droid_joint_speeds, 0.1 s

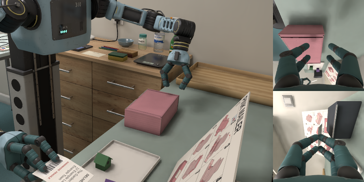R joints 36 96 -86 102 -89 -49 -5, 487 -495 927, 100 6 -3, -3 0 -100, 0, tips 18 -6 130, 19 6 130, -19 5 131, -19 -7 130. L joints 68 44 -69 94 87 -78 -128, 521 127 921, 7 -37 -93, 99 11 3, 48, tips 18 33 131, 19 -31 131, -19 -31 131, -19 31 131. Torso joints 681. Base. Camera 874 -834 1313, -44 81 -39, 87 49 5

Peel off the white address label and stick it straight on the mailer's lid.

[-0.02, -0.05, 0.04, 0.65, 0.66, 0.01, -0.97, 1.00, 0.000, 0.000, 0.000, 0.000, 0.000, 0.000, 0.000, 0.000, 0.000, 0.000, 0.000, 0.000, 0.00, 0.00, 0.00, 0.00, 0.00, 0.00, 0.00, 0.49, 0.000, 0.000, 0.000, 0.000, 0.000, 0.000, 0.000, 0.000, 0.000, 0.000, 0.000, 0.000, 0.000, 0.000, 0.000, 0.00]
